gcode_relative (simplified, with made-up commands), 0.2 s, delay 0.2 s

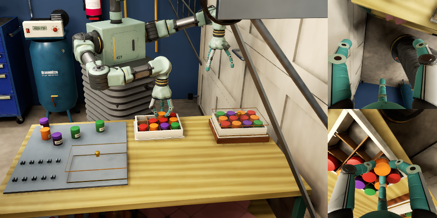R 485 -51 63, 0 0 -100, 22 98 0, 34, tips 0 -25 145, 22 13 146, -22 13 146. L 490 307 234, 0 0 -100, 22 -98 0, 142, tips 0 82 147, 71 -41 147, -71 -41 147. Base. Camera 1550 -906 769, -69 56 -45, 63 78 0

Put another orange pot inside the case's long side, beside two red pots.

T1 G91 G1 X-0.2 Y-0.1 Z-0.4 A0.0 B0.0 C0.0 S19.1
